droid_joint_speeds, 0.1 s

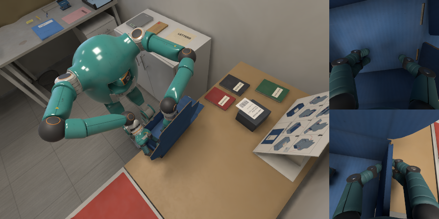R joints 130 58 -116 122 -142 62 6, 584 -123 829, 71 3 -70, 24 -95 21, 6, tips 0 -13 145, 12 13 148, -12 8 145. L joints 111 40 -75 84 -91 88 152, 546 26 819, 0 -1 -100, 11 99 -1, 65, tips 0 42 146, 12 -40 146, -12 -40 147. Torso joints 370. Base. Camera 909 -209 1678, -48 28 -83, 67 73 -14

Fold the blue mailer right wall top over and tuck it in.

[-0.14, -0.09, -0.03, 0.04, -0.35, 0.20, 0.15, 1.00, 0.000, 0.000, 0.000, 0.000, 0.000, 0.000, 0.000, 0.010, 0.004, 0.00, 0.00, 0.00, -0.01, 0.00, 0.00, -0.01, 0.45, 0.000, 0.000, 0.000, 0.000, 0.000, 0.000, 0.000, 0.000, 0.000, 0.000, 0.000, 0.000, 0.00]
